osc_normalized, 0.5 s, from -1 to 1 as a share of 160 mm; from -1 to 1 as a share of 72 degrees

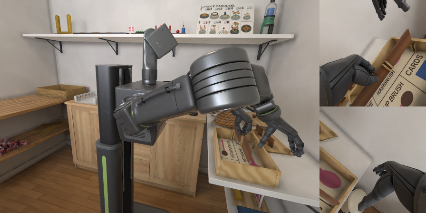R 531 -95 164, 0 0 -100, 100 0 0, 81, tips 13 -10 103, 18 89 104, 3 90 105, -11 90 102, -24 88 86. L 470 98 123, 2 4 -100, -96 27 -1, 0, tips 14 -34 104, 18 -49 105, 4 -45 105, -10 -42 102, -24 -43 92. Base. Camera 268 -648 422, -24 93 -27, 97 26 4

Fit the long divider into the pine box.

[0.000, 0.000, 0.000, 0.000, 0.000, 0.000, -1.00, 0.000, 0.000, 0.000, 0.000, 0.000, 0.000, 0.000, 0.000, 0.000, 0.000, 0.000, 0.000, 0.000, 0.000, 0.000, 0.004, -0.023, -0.067, -0.014, 0.002, -0.003, 1.00, 0.000, 0.000, 0.000, 0.000, 0.000, 0.000, 0.000, 0.000, 0.000, 0.000, 0.000, 0.000, 0.000, 0.000, 0.000, 0.000, 0.000, 0.000]
